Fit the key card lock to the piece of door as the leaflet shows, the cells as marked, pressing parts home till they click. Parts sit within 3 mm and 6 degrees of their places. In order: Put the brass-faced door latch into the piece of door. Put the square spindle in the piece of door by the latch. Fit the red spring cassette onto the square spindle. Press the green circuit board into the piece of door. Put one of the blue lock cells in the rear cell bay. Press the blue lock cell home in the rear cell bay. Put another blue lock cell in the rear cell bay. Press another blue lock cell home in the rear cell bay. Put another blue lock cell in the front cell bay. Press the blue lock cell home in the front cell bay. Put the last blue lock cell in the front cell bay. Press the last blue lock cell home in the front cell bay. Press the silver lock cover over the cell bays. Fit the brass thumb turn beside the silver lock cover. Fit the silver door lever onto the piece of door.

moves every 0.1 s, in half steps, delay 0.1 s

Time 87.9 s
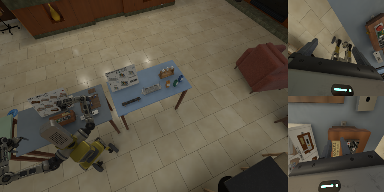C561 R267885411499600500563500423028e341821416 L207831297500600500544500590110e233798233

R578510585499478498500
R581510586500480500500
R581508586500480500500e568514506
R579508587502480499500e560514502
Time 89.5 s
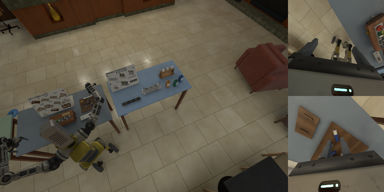C561 R324895474500600499594500465028e370834419 L207831297500600500544500590110e233798233

hold
hold
R500520500
R500540500
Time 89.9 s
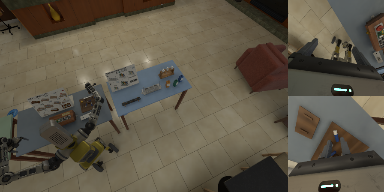C561 R324895474500600500594500465028e370834419 L207831297500600500544500590110e233798233

R500552500502500499500e494506502
R500550500e494508502
R500540500
R501530502
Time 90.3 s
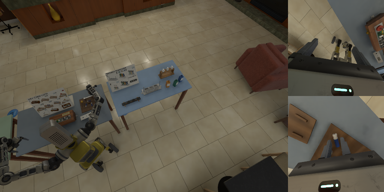C561 R324906474500600500594500465028e369835419 L207832297500600500544500590110e233798233

R500514500500500500500
R500504500
R500500500
R500500500500500500472
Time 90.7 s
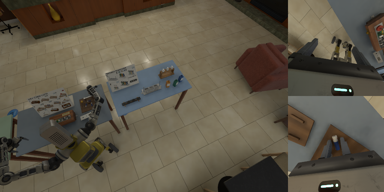C561 R324909474500600500594500465028e369837420 L207831297500600500544500590110e233798233

hold
hold
hold
R500496500
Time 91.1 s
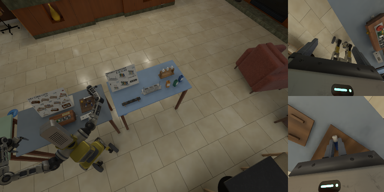C561 R324909474500600500594500465013e369837420 L207831297500600500544500590110e233798233

R500482500
R500466500
R500462500
R500468500
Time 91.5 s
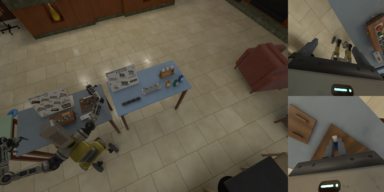C561 R324904474500600501594500465013e369836419 L207831297500600500544500590110e233798233

R500482500
hold
hold
R494476496
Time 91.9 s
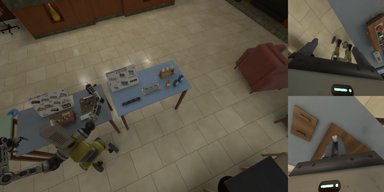C561 R324901474500600500594500465013e370835419 L207831297500600500544500590110e233798233

R487452488500504500500
R465448461500512500500
R441462434500518500500
R427476419500522500500
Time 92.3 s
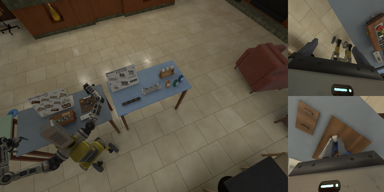C561 R317891466500600501591500458013e371832419 L207831297500600500544500590110e233798233

R423484412498522501500e484482501
R423486412498522501500e472480504
R423488412498524501500e467484503
R423488412498524501500e458480502
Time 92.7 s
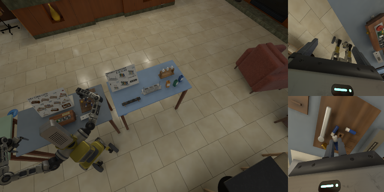C561 R300888447500600500582500443013e366828419 L207832297500600500544500590110e233798233

R423488412498524501500
R424488414500524500500
R424488414500524500500
R423488412498524501500
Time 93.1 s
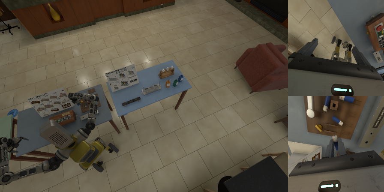C561 R286886430501600500572500431013e358825419 L207831297500600500544500590110e233798233

R423488412499524503500
R424488414501524502500e425478484
R422488415500524500500e420476477
R422486415500524500500e418480471
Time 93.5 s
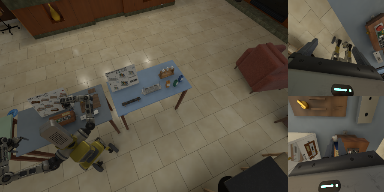C561 R267883409500600500557500418013e338819415 L207831297500600500544500590110e233798233

R424488414498522501500e419486467
R426488416498522501500
R431494422501522502500
R451510445501514502500
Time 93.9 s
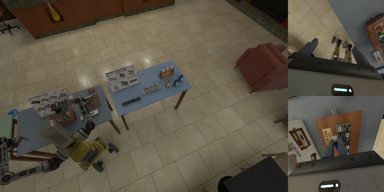C561 R251881390500600500542500409013e320817407 L207831297500600500544500590110e233798233

R476524472501506502500
R493520492
R499508498498502501500
hold
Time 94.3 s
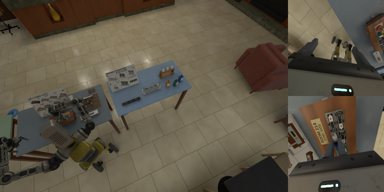C561 R248884387500600500539500408013e317818405 L207831297500600500544500590110e233798233

R501500502500500500500
R501502502
R501508502
R500516500502500499500
R500520500
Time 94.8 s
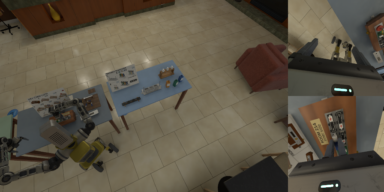C561 R248886387500600500539500408013e316819405 L207831297500600500544500590110e233798233

R500518500
R500510500
hold
hold
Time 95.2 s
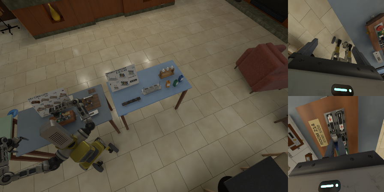C561 R248888387500600501539501408013e316820405 L207831297500600500544500590110e233798233

R500504500
R500502500499500498510
R500500500499500498505
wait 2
R500496500
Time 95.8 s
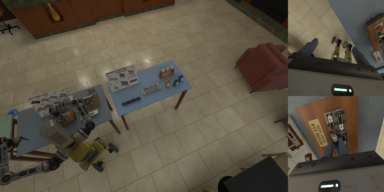C561 R248888387500600500539500408018e316820405 L207832297500600500544500590110e233798233

R496484499
R492474496
R494480496
hold
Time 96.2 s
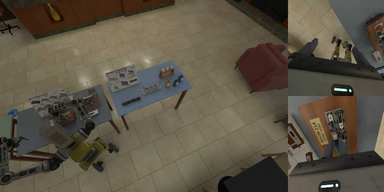C561 R247885387500600500539500408018e316819405 L207831297500600500544500590110e233798233

hold
R500500500500500500482
hold
hold
hold
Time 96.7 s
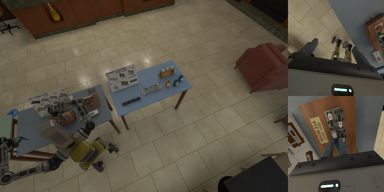C561 R246884386500600500539500408010e315818404 L207831297500600500544500590110e233798233

hold
hold
R500502500
R501508502
R501518502
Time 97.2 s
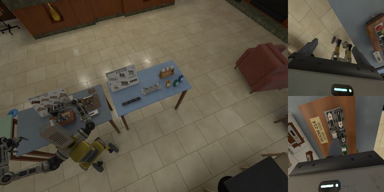C561 R246884386500600500539500408000e315818404 L207831297500600500544500590110e233798233

R500522500
R499522498
R500518500
hold
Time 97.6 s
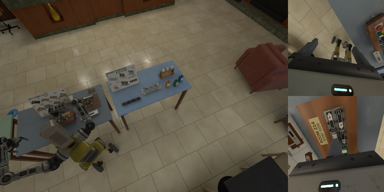C561 R247886386500600501538500408000e315820405 L208831297500600500544500590110e233798233

hold
R500488500
R506464504500496500510
R532464525501478502507e540478518
R566484549500460500503e570490537
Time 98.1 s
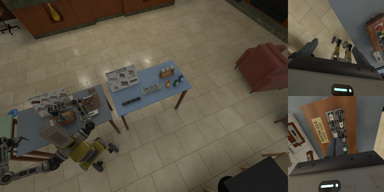C561 R248882387500600501542501409010e316818405 L207832297500600500544500590110e233798233

R585506568497448499500e589506548
R591518572497444499504
R593522572500444500500
R592522570500444500504
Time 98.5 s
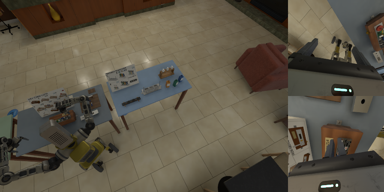C561 R269884404500600500576500436012e339820416 L207831297500600500544500590110e233798233

R592520570499442498500
R593522572499442498504
R593522572500442500500e595524505
R593522572502444499504e590524498
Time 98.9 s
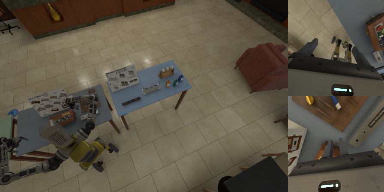C561 R286888417500600500595500468020e355825419 L207832297500600500544500590110e233798232

R592520570501444497500e580524493
R592520570499442498504e574524489
R590520570500444500500
R584522566500448500500
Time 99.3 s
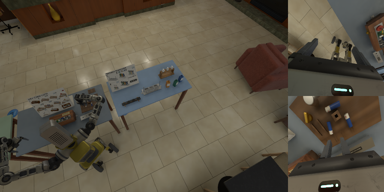C561 R306893433500600500599500511028e374830418 L207831297500600500544500590110e233798233

R559526547499462498500
R532528525501478497500
R514518510502490499500
R503506503
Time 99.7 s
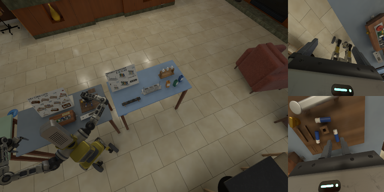C561 R317898442501600500594499534028e383835415 L207831297500600500544500590110e233798233

hold
hold
hold
hold
R500524500
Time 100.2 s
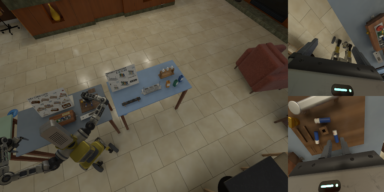C561 R317899442500600500594500534028e384835415 L207831297500600500544500590110e233798233

R500548500
R500552500
R500540500
R500522500
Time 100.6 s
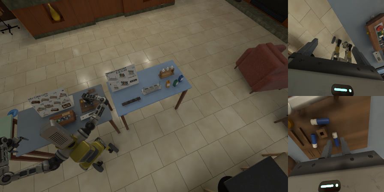C561 R317906442500600500594500534028e383836416 L207831297500600500544500590110e233798233

hold
hold
R500498500500500500472
hold
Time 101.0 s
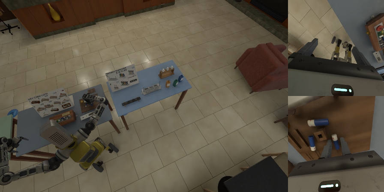C561 R317909442500600500594500534026e382837416 L207831297500600500544500590110e233798233

R500500500
hold
R500498500
R500482500
R500466500
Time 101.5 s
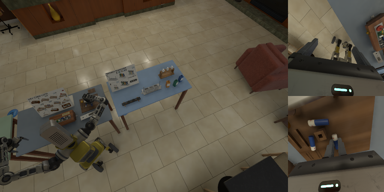C561 R317908442500600500594500534013e382837416 L207831297500600500544500590110e233798233

R499462498
R500468500
R500482500
hold
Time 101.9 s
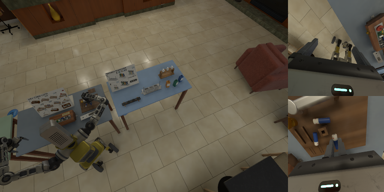C561 R317901442500600500594500534013e384836416 L207831297500600500544500590110e233798233

hold
hold
R483492487500514500500
R462482469500528500500e479486507
R442472450500542500500e462476511
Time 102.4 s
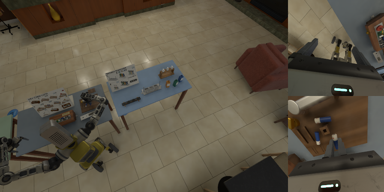C561 R315900440500600500596500527013e383836416 L207831297500600500544500590110e233798233

R430468438498552501500
R422468434498558501500
R419468433500560500500
R419470431500562500500
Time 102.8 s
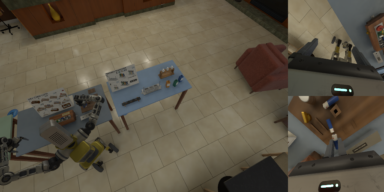C561 R299893426500600500599500489013e372830418 L207831297500600500544500590110e233798233

R418472429498562501500e422466502
R418474429498562501500
R419472431500562500500
R419474431500562500500
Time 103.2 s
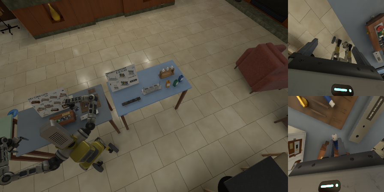C561 R279886409501600499581499441013e350822418 L207831297500600500544500590110e233798233

R417474432501562502500
R421476432501560502500e416472472
R428482438499556503500e424474469
R449502458498538501500
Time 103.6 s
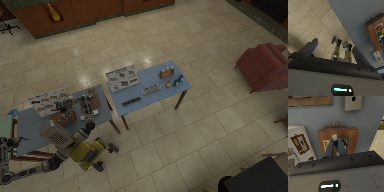C561 R262881394500600499547500412013e332817412 L207831297500600500544500590110e233798233

R476520479500520500500
R492520494
hold
hold
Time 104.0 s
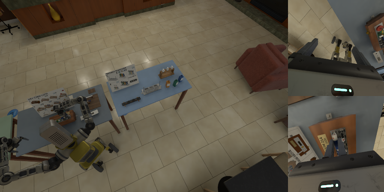C561 R259884392500600499539500408013e328817411 L207831297500600500544500590110e233798233

hold
R503510501
R503518501
R501520502502502499500
R500516500
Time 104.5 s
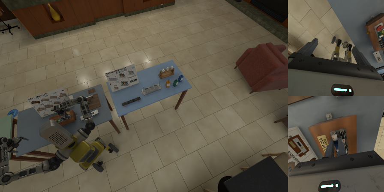C561 R259887392500600500539500408013e328819411 L207831297500600500544500590110e233798233

R499510498500500500500
hold
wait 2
R500504500
R500500500500500500510
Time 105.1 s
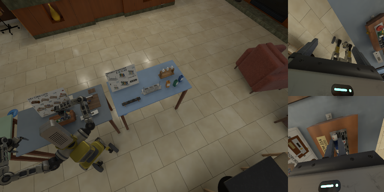C561 R259888392500600500538500408013e327819411 L207831297500600500544500590110e233798233

R500500500500500500504
hold
hold
R500498500
R500484500
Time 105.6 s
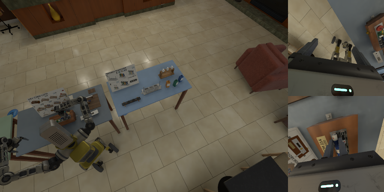C561 R259888392500600500538500408017e327819411 L207831297500600500544500590110e233798233

R500472500500500500483
R500478500
hold
hold
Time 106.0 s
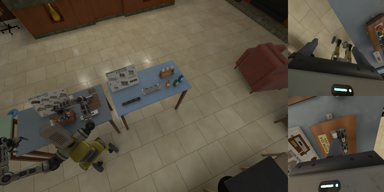C561 R259884392500600500538500408000e328817411 L207831297500600500544500590110e233798233

R500502500
R500510500
R500518500
R500520500
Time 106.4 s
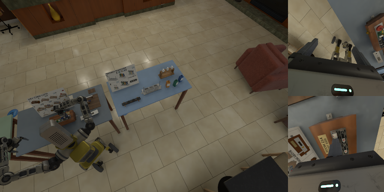C561 R259885392500600500538500408000e328818411 L207831297500600500544500590110e233798233

R500520500
R500518500
hold
hold
R500488500
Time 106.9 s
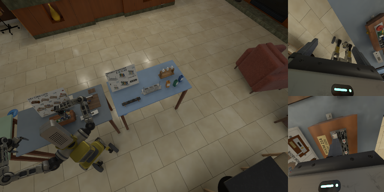C561 R259886392499600500538501408000e328819411 L208831297500600500544500590110e233798232

R504466505499496498510
R526468533500476500507
R553492566500456500500
R568514586500444500500e578516528
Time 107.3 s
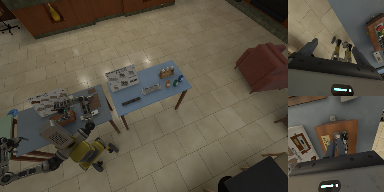C561 R263882397500600500549500413004e331817412 L207832296500600500544500590110e233798233

R571526589500438500507
R571528589500436500500
R572530591499438498506
R572530591499438498500
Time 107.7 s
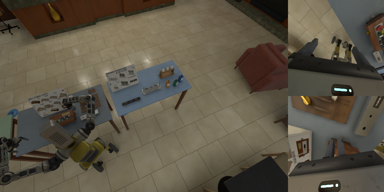C561 R278887416500600500583500444015e348823418 L207831297500600500544500590110e233798233

R571530589500438500504
R571528588502438499500e558522501
R564528581502442499500e544516499
R546530558500458500500e527514499
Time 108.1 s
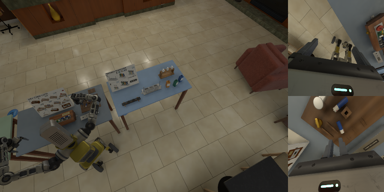C561 R295894438500600500600500491019e364830420 L207831297500600500544500590110e233798233

R526532533500476500500
R509520514
hold
R500500500
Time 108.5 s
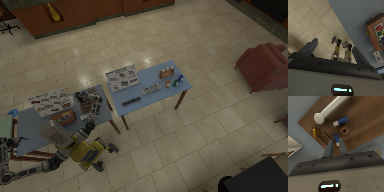C561 R299898442500600500600500502019e366832420 L207831297500600500544500590110e233798233

R500500500
R500502500
R500518500
R500534500500498500500
R500540500
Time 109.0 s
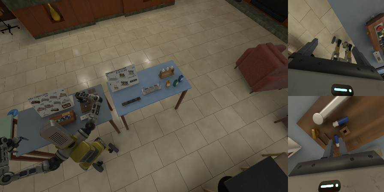C561 R299901442500600500600500502019e366832420 L207831297500600500544500590110e233798233

R500536500
R500528500
R500520500
R500510500
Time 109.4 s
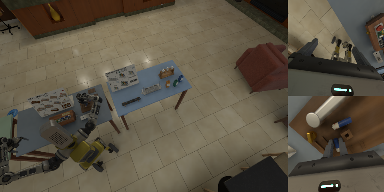C561 R299909442500600500600500503019e365835420 L207831297500600500544500590110e233798233

hold
hold
R500500500500500500482
hold
hold
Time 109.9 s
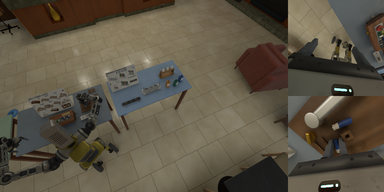C561 R299909442500600500600500503014e365835420 L207831297500600500544500590110e233798233

hold
R500498500
R500482500
R500466500
R500462500
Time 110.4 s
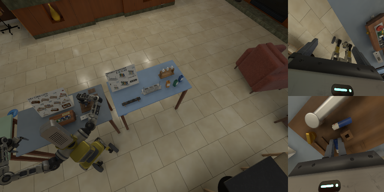C561 R299908442500600500600500503013e365835420 L207831297500600500544500590110e233798233

R500468500
R500482500
hold
hold
